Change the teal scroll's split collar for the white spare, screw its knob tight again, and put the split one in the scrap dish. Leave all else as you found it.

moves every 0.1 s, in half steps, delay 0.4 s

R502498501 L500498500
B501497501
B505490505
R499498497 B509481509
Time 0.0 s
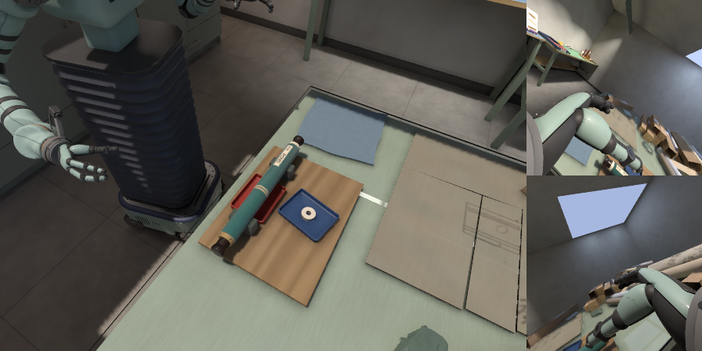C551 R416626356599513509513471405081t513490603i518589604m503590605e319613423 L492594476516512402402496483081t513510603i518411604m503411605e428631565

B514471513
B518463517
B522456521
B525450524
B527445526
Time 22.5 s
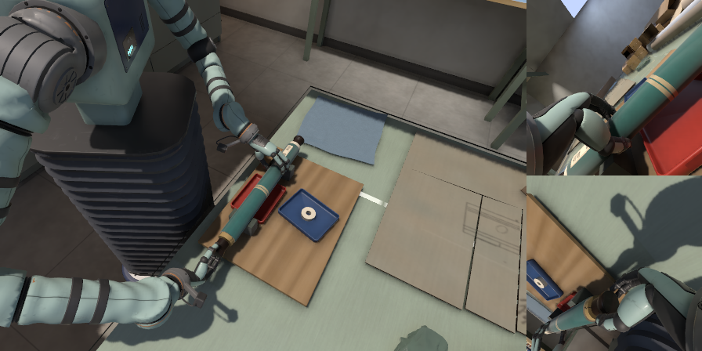C551 R472673326551499586490599507042t513512604i518567605m503566605e391605285 L510672390537590479422543546038t512486604i517435605m503434605e450629479

R502496504502498504500t500504500i500497500m500499500
R501498506473498453500t501517497i500490498m500496499e447504512
R499498504456500424500t503531490i499481494m500492497
R499496502449500413500t504537485i499477491m500490496
R497496500448500411500t503533487i499481493m500493497
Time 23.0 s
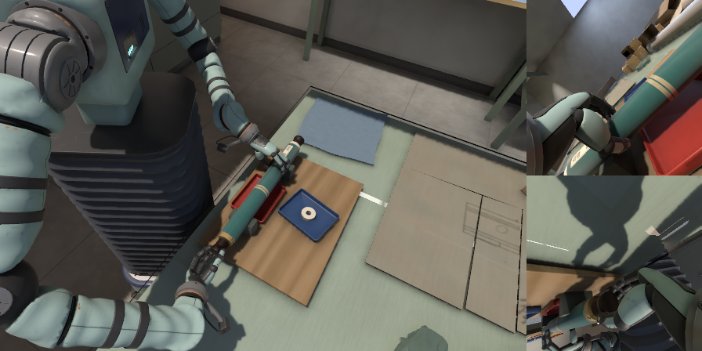C551 R472673325551500586437568537033t512515604i518561606m503561605e410605280 L510672390537590479422543546038t512486604i517435605m503434605e450629479

R497498500448500411500t502531489i499479493m501491498
R497498500448502411500t501526491i500482494m501492498e412552611
R497498500450502412500t500522493i500485496m501493499
R497498500449502413500t500516496i500488497m500496499
R498498499447502412500t499511497i499492498m500497499
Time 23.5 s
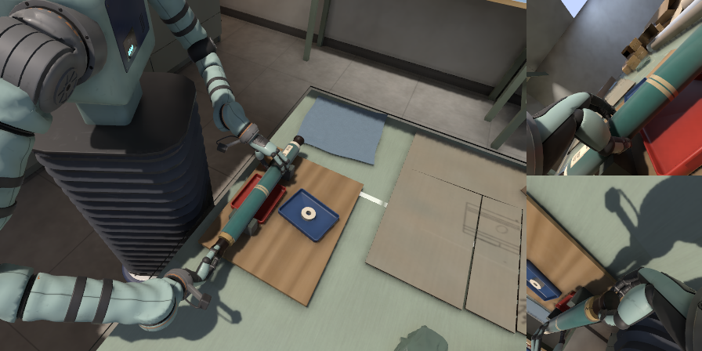C551 R473673326550500587502600499027t514520604i518560605m503559604e390608288 L510672390537590478422543546038t512486604i517435605m503434605e450630479

R497498500457502425500t500506499i499495499m500498499e511544608
R497498500473502450500t501500500i500499500m500499500
R500498500497502495500t500499500i501500500m501500500 L500504500502500501500
R500498500526500544500t500499500i501501500m500501500e482466427
R500498500546500574500t500499500i500502500m500502500
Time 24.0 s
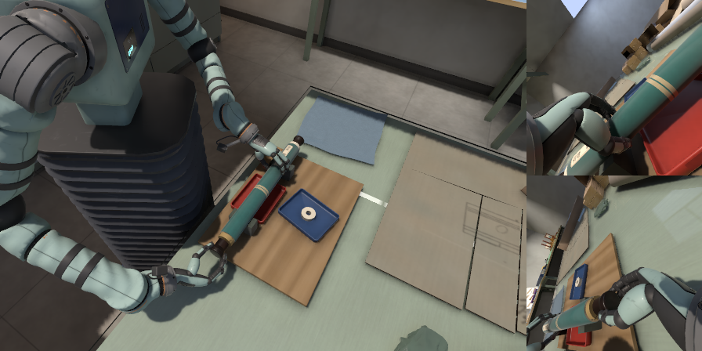C551 R472673326550500587571557459029t513519604i518560605m503560605e376623322 L510672390537590478422543546038t512486604i517435605m503434605e451630479

R499498502551500587500t500498500i500502500m500502500
R499498502552500589500t500493500i499506500m500506500
R500498500550498588500t500495500m500505500
R501498498548498587500i499503500m500503500
R500498500550498588500
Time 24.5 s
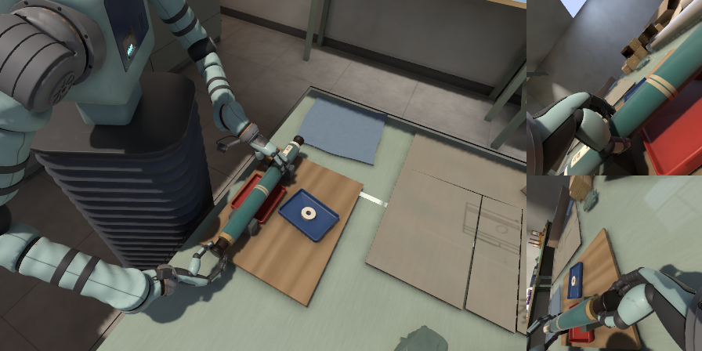C551 R472673326551499586553579470033t513517604i519563605m503562605e376619314 L510672390537591479422542546038t512486604i517435605m503434605e451629479

R500496500550500588500t500506500i500495500m500495500
R503496500551498587500e593500477
R503494500542498572500i500495500e570518499
R503494500527498547500t500499500i500495500m500495500e538522510
R502496501514498524500t501505499i500497499m500499500
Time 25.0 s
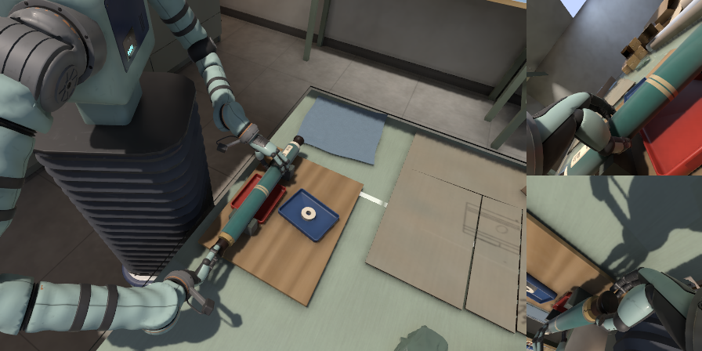C551 R472673326551500586474595516043t513512604i518567605m503566605e396604282 L510672390537591479422542546038t512486604i517435605m503434605e451629479

Rt502517496i500490498m500496499
R500496503502500501500t503532489i499482494m500492497
Rt504537485i499477492m500489496
Rt504533487
R497498500486500479500t503532488i499478493m501490497
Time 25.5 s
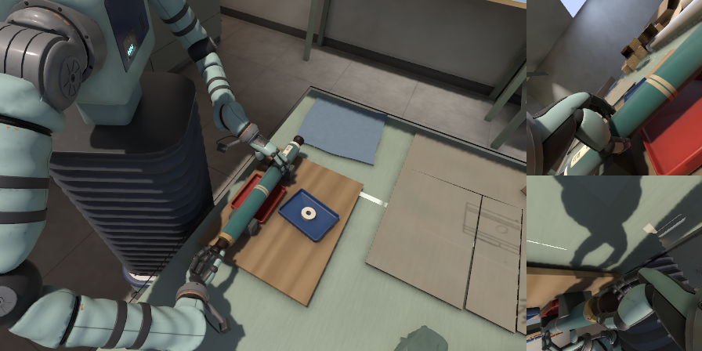C551 R472673325551500586434565539032t513516604i518561605m503560605e411606281 L510672390537591479422542546038t512486604i517435605m503434605e451629479

R497498500465500441500t503528490i499481494m501491497e433496508
R497498500450500415500t502524493i499485496m501493498
R497498500445500405500t502519495i499489497m500496499
R497498500443500404500t501514497i499492498m500497499
R498496499445502402500t500510498i500494499m500499500
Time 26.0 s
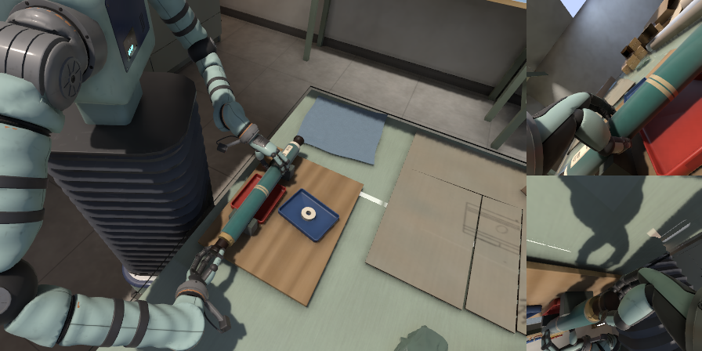C551 R473673325551500586443575534028t512519604i518559605m503558604e410606281 L510672390536591479422542546038t512486604i517435605m503434605e451629479

R498496499445502402500t500508499i500495500
R498496499443502404500t500510498i500493498 L500504503
R498498499442502406500t500514497i499489498m501495499
R497498500442502406500i499489497
R497498500455502421500t500507499i500494499m500497499e527544598
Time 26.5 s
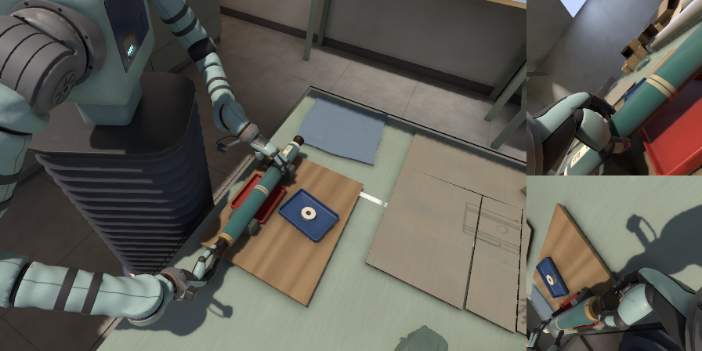C551 R472673325550499587526596486030t513518604i518561605m503560605e383611295 L510672390537591479422542546038t512486604i517435605m503434605e451629479

R499498502471502449500t500499500i501500500m499500500
R500498500497502495500i500501500m500501500
R500498500529500551500t500498500i500502500m500502500
R500498500548498584500t500498500i500502500m500503500
R500498500555500592500t500497500i500503500m500503500
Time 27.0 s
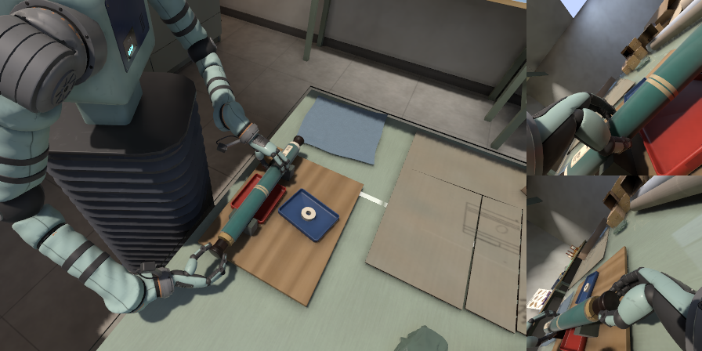C551 R472673325550500586582533453030t513518604i518561605m503560605e379627331 L510672390537591479422542546038t513486604i517435605m503434605e451630479

R500498500555500595500t500495500i500504500m500504500
R500498500555500595500t500496500
R499498502554500596500
R500496500552498595500t500499500i499500500
R501496498553498594500t500506500i499495500m500495500
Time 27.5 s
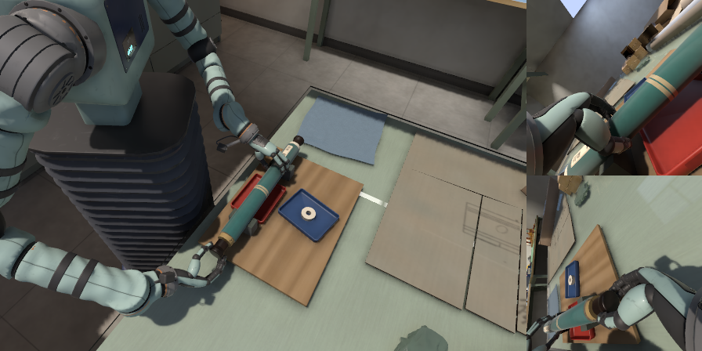C551 R472673325550499586547585474037t513515604i518565605m503564605e376618310 L510672390537591479422542546038t512486604i517435605m503434605e451630479

R503496500555498595500
R503494500546498577500i500495500m500495500e579514494
R503494500530498549500t501500500m500498500e543524511
R502498504502498504500t501509498i500494499m500498499e492520517
R501498506470498451500t503523494i500486496m501493497e437510519
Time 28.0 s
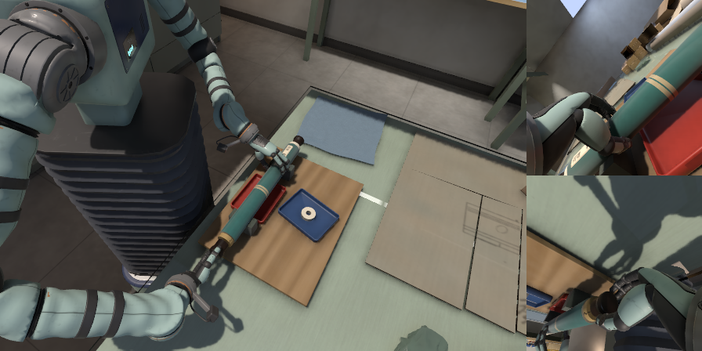C551 R472673325551500586460589524038t512514605i517565605m503564605e400603281 L510672390537591479422542546038t512486604i517435605m503434605e451630479

R498498503452500416500t504535487i499478493m501489496
R499496502445500405500
R499496502443500404500t503534487i499479493m500490497
R500498500443502404500t502531489i500480494m500491498
R500496500443502404500t501526491i500482495m500492498
